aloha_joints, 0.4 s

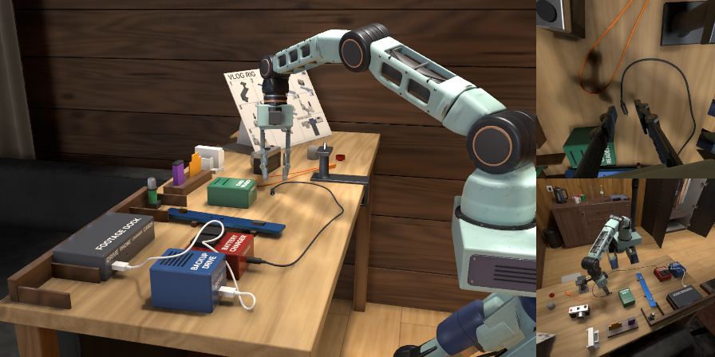R joints 33 61 -13 48 19 83 -146, 548 -357 55, -5 21 -98, -98 -20 0, 40. Torso joints 241. Base. Camera 201 1081 506, 24 -92 -30, -97 -25 -1
[0.572, 1.062, -0.229, 0.833, 0.330, 1.441, -2.543, 0.29, 0.241, 0.000, 0.000, 0.000]

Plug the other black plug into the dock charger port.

[0.569, 1.065, -0.229, 0.835, 0.326, 1.430, -2.546, 0.29, 0.241, 0.000, 0.000, 0.000]
